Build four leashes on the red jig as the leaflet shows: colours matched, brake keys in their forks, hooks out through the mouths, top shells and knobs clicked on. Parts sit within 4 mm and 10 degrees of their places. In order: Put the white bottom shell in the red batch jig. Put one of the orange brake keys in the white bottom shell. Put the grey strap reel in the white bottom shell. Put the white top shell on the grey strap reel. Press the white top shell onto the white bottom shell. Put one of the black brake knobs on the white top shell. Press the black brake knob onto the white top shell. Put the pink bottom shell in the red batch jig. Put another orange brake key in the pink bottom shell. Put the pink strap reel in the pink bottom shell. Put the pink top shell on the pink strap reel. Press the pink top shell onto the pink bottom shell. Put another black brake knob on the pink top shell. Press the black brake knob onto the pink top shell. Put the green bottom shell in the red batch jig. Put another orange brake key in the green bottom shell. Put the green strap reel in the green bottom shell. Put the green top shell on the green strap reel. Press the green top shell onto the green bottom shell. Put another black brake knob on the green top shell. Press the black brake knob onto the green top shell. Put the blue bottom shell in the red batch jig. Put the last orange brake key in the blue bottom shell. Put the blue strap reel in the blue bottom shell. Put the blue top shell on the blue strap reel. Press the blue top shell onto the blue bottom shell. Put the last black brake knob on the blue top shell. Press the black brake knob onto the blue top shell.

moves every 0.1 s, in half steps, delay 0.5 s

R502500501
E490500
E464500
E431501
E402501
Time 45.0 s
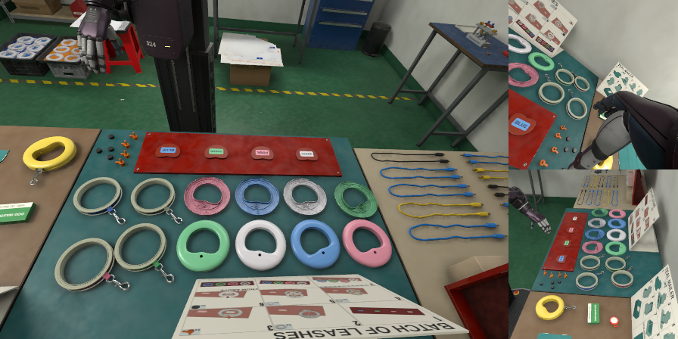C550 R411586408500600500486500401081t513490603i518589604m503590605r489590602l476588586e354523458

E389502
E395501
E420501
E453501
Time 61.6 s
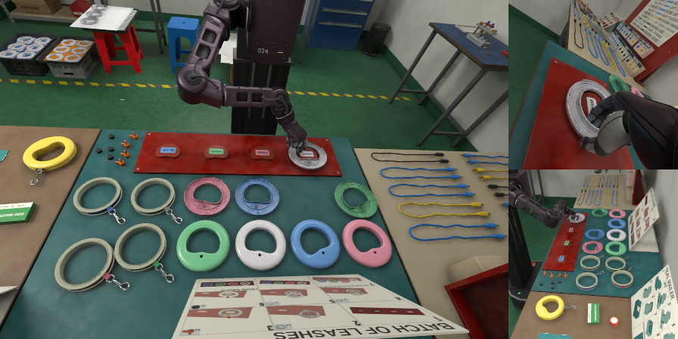C550 R550654408502600498586497449023t512521605i519557605m505556605r491536547l482535543e463602412

Rt500496500i500504500m500504500
Rt500496500i500505500m500505500
Rt500496500i500503500
Rt500498500r500500501l501498502
Rr500498505l500499505
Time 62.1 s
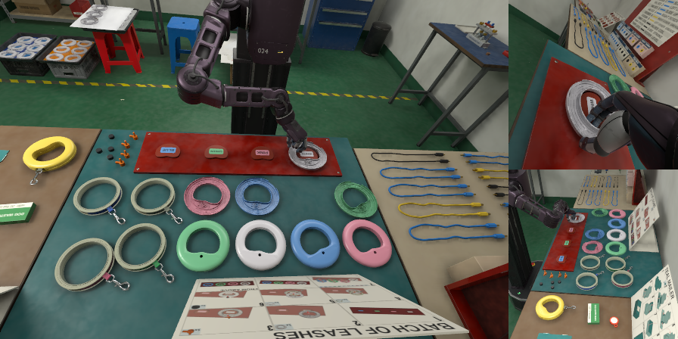C550 R550654408502600498586497449025t512520605i520558606m505557605r491536547l482535543e463602412

Rr500499504l500499504
Rt501501500r500498504
R500490502r500499504l500500501
R500474502r500499504l500500501
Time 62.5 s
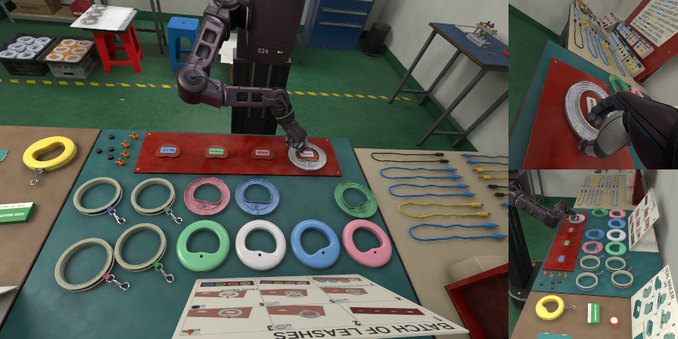C550 R550654408502600497586497449034t512516605i520562605m505562605r491536547l482534543e463602412

R490460497r500500502
R471452491502502500500r500500502l501500501
R446458479502506500500r500500501l501500501e446456505
R423474469500508502500l501500501e425458517
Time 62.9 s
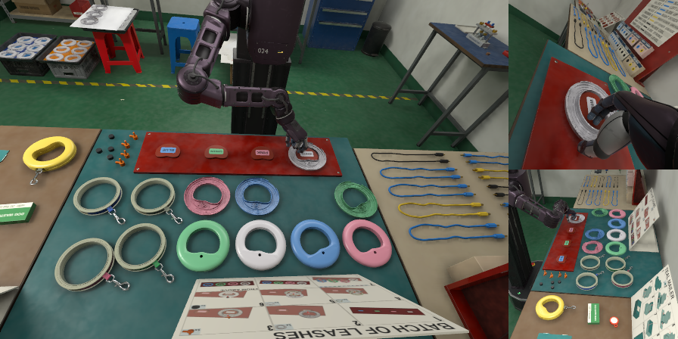C550 R550654408502600498586497449034t512516605i520562605m505562605r491534552l482533547e463602412

R406488464500508502500l500500501
R400496463500508500500l500500501
R400498463500508500500
R400500465500508502500
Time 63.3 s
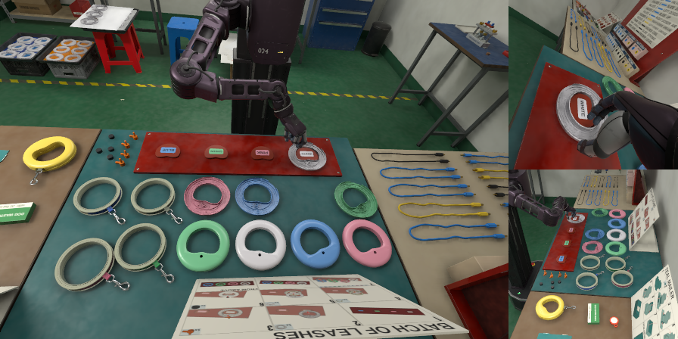C550 R546646406502600498585497448033t513517605i520562605m505562605r492533555l482533548e459597412

R401500469502510502500
R399500469502510502500e435468556
R397500471500510500500e443468557
R397500473500510500500
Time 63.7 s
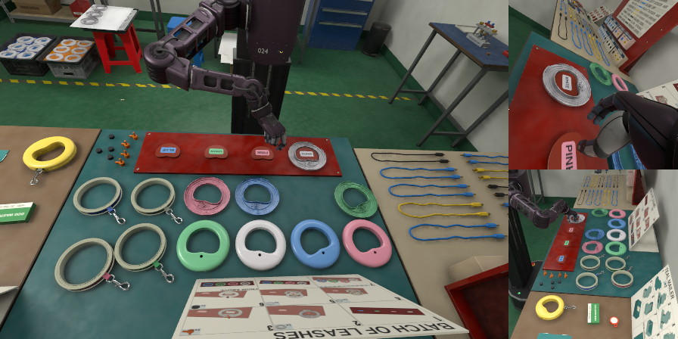C550 R523643397502600498582497442033t513517605i520562605m505562605r492534556l482533549e437589421

R398500477500508502500
R398498477500508502500
R398498479500510500500
R396500481500510500500
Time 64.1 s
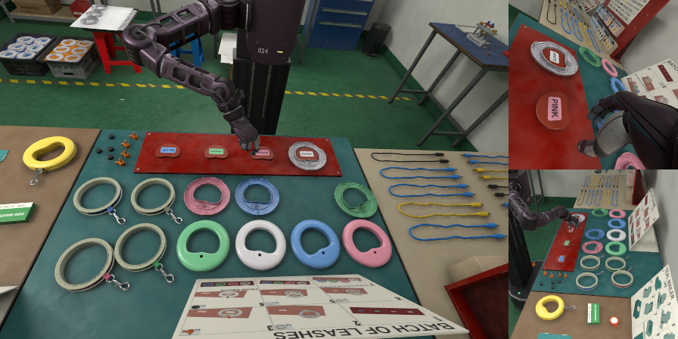C550 R504643391501600499578498437033t513517605i520562605m505562605r492534556l482533549e426584429

R394500483500508502500
R394498483500508502500
R394500487500510502500
R395500489500510502500
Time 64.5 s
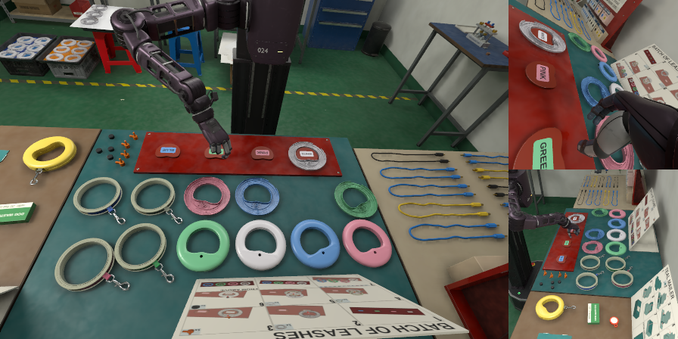C550 R478643385501600499573498431033t513517605i520562605m505562605r492534556l482533549e415579445

R395500491500508502500
R393498494500508502500
R395500495500510500500
R395500497500510500500
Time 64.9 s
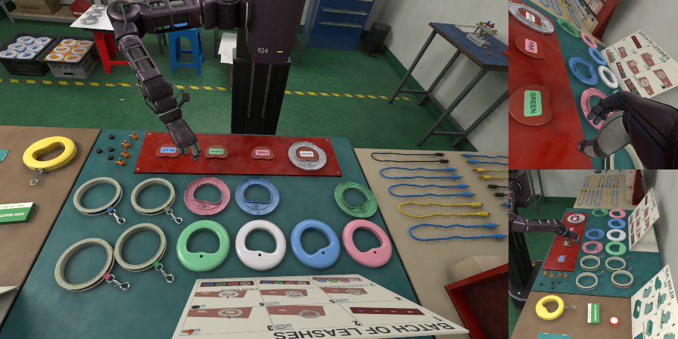C550 R458643382501600499569498427033t513517605i520562605m505562605r492534556l482533549e411578452

R398500499502508502500
R402502501502508502500
R416510502500506502500
R436520500500506502500
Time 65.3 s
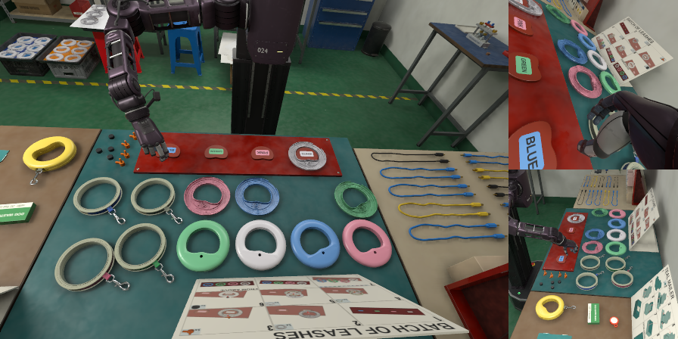C550 R435643380501600499564499423033t513517605i520562605m505562605r492534556l482533549e409578458

R458526500e508506481
R478526500
R494518501
hold
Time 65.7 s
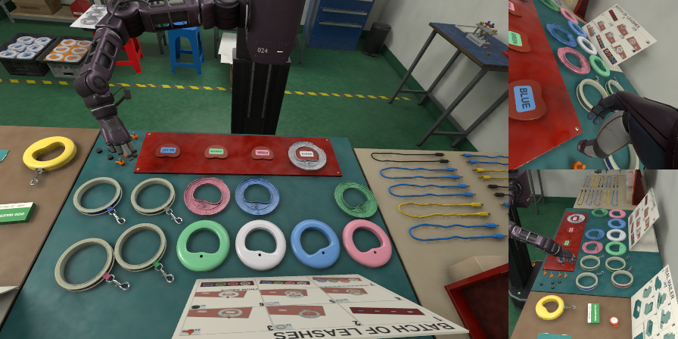C550 R413644380501600500559499419033t513517605i520562605m505562605r492534556l482533549e408579459

R502500502
hold
hold
R500500504500502500500
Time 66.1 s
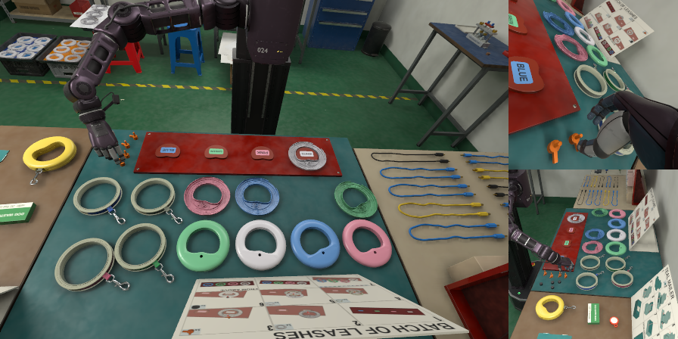C550 R405649380501600500557500418033t513517605i520562605m505562605r492534556l482533549e410580456

R499504506
R501514506
R502524502
R502528500
R502526500
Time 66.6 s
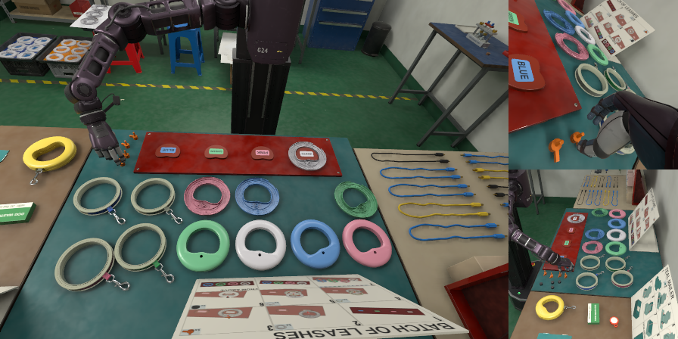C550 R405650380500600500557500418033t513517605i520562605m505562605r492534556l482533549e410581455

R502518502
R502510502
R502506502
hold
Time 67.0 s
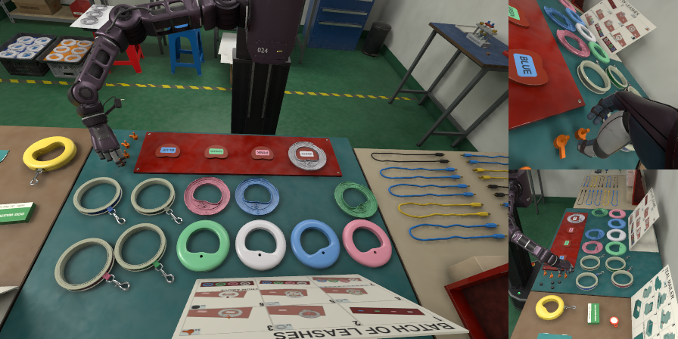C550 R404655381500600500556500417033t513517605i520562605m505562605r492534556l482533549e411583455

hold
hold
Rt500513500i500488500m500488500
hold
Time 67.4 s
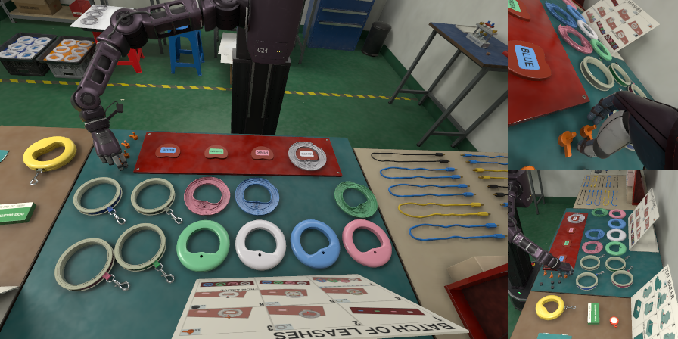C550 R404658381500600500556500417033t513517605i520562605m505562605r492534556l482533549e411584454

Rt500508500i500492500m500493500
Rt500508498i500496499m500496499r500500499
Rt500507498i500497499m500497499r500500497l500500498
Rt500506498m500497499
R502490500
R502474500r500501498l501500498
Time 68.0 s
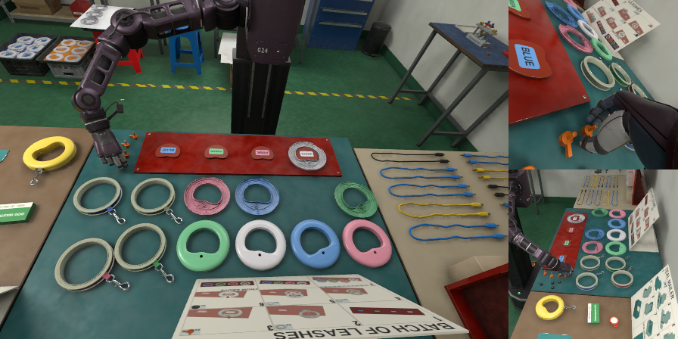C550 R404658381500600500556500417017t513525605i520554606m505554606r492534556l482533549e411584454

R510456501t501504499
R526440504
R551438505
R579450507
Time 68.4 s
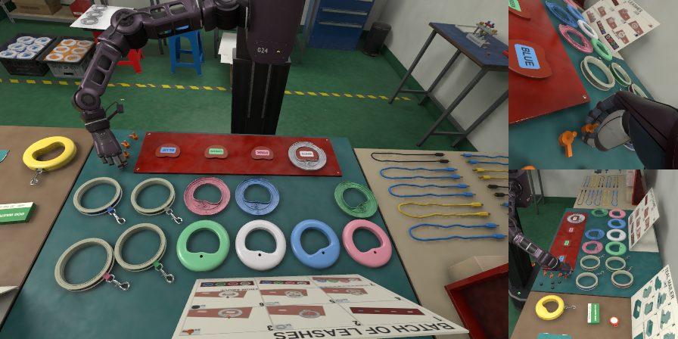C550 R404658381500600500556500417010t512529604i520552605m505551605r492533553l482533548e411584454

R601468507500498500500t501505499i499497499r500501499
R607484506t501506499i499496499m500497499l500501499
R611494508r500501498
R611498508
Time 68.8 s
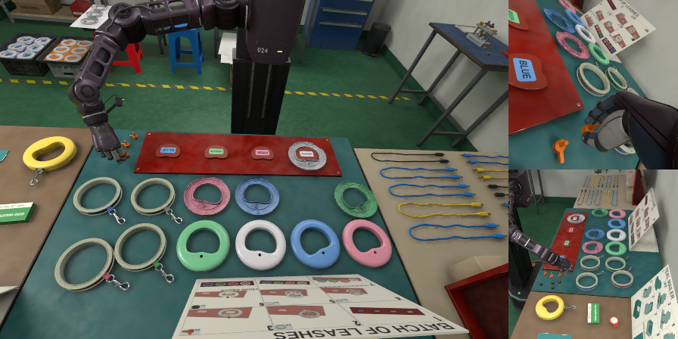C550 R407650381500600500556500417010t513529604i520552605m505551605r492534552l482533546e409580457

R611498508
R611498508500498498500e507500471
R611500508e511500463
R611500508500498500500e514502457
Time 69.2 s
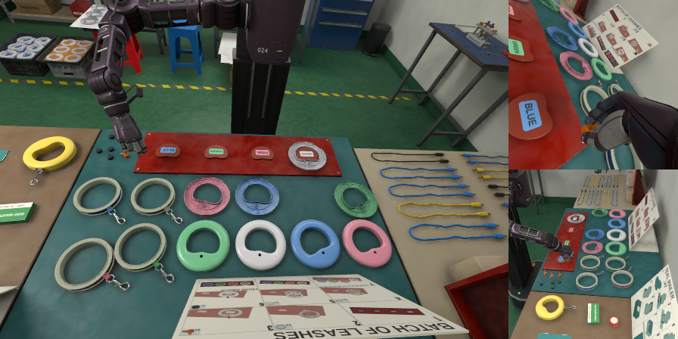C550 R426642382499600500557500418010t513529605i520552605m505551605r492535551l482533546e407577463

R611500508
R611498508
R611498508
R609500508502498498500
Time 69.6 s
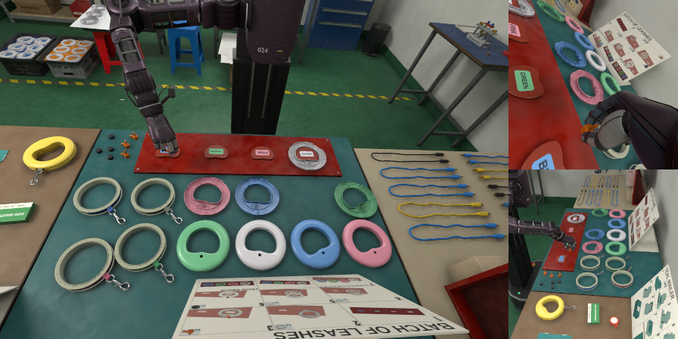C550 R452642384500600499558500418010t513529605i520551605m505551605r492535550l482534545e409577457

R611500508
R609500508
R611500508e560518428
R611500508498498500500e572516427
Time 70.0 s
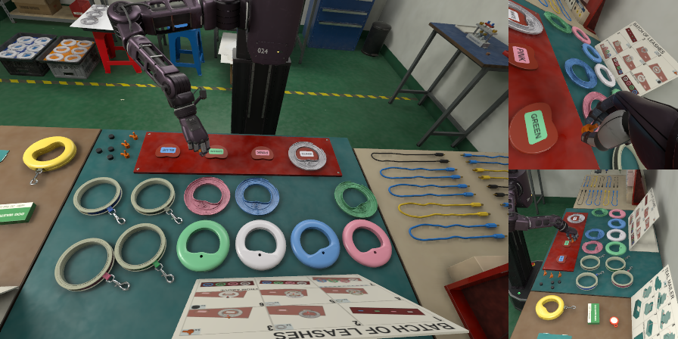C550 R472642385499600499558500419010t513529605i520551605m505551605r492535550l482534545e413578449

R609498508
R609498510
R611498508
R611500508500498500500e598516447
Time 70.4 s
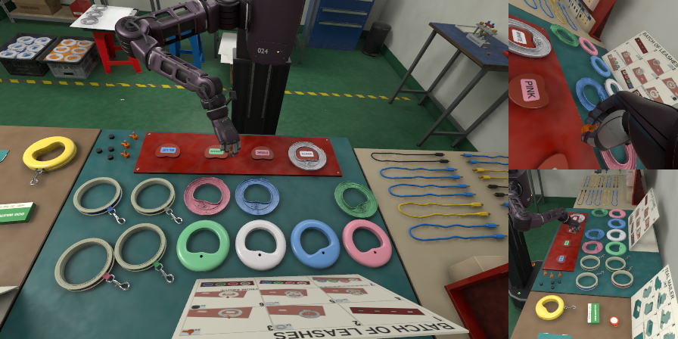C550 R498642387500600500559500419010t513529605i520551605m505551605r492535550l482534545e426584430

R609500508e600510455
R609500510e601514465
R607502510e602514473
R601506509
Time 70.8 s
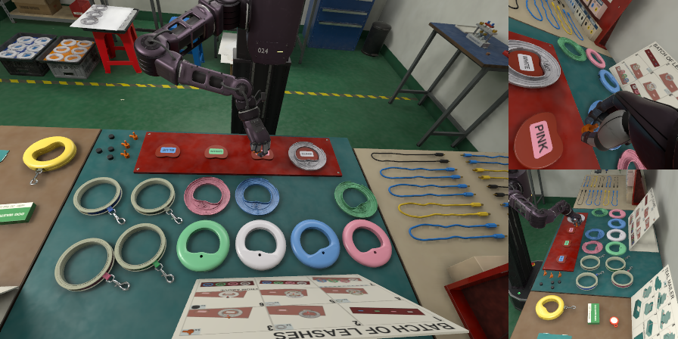C550 R519642389500600500560500420010t513529605i520551605m505551605r492535550l482534545e439587419

R587514506498498500500
R567526506
R543530506
R518528504
